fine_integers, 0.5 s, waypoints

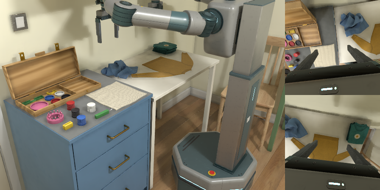R 678 -164 1033, 0 0 -100, 0 -100 0, 128. L 582 426 1076, 0 0 -100, 0 -100 0, 128. Base. Camera -595 1575 1548, 55 -69 -46, -78 -63 1
67793,-16421,103345,31392,10,30,12800,58162,42630,107597,31376,13,39,12800,0,0,0

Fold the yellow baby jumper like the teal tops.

68130,-16568,103037,31409,-4,-26,12800,58517,42452,107420,31404,1,-18,12800,58,-32,-7
